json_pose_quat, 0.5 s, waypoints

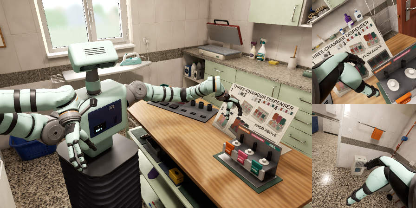R 350 -260 339, 43 20 -88, 59 -80 11, 81, tips 13 -10 103, 18 89 104, 3 90 105. L 516 458 218, 26 -12 -96, -35 -94 2, 72, tips 12 3 104, 18 -81 105, 4 -82 105. Base. Camera 853 -536 760, -59 69 -43, 77 64 -3
{"right": {"position": [0.350, -0.260, 0.339], "rotation": [0.024, -0.918, -0.314, -0.242], "gripper": 0.081, "thumb": [0.013, -0.010, 0.103], "index": [0.018, 0.089, 0.104], "middle": [0.003, 0.090, 0.105]}, "left": {"position": [0.516, 0.458, 0.218], "rotation": [0.036, 0.974, -0.176, 0.140], "gripper": 0.072, "thumb": [0.012, 0.003, 0.104], "index": [0.018, -0.081, 0.105], "middle": [0.004, -0.082, 0.105]}, "base": [0.000, 0.000, 0.000]}

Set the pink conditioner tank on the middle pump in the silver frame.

{"right": {"position": [0.350, -0.261, 0.339], "rotation": [0.024, -0.918, -0.313, -0.242]}, "left": {"position": [0.370, 0.586, 0.205], "rotation": [0.028, 0.980, -0.127, 0.149], "index": [0.018, -0.082, 0.105], "middle": [0.004, -0.081, 0.105]}}
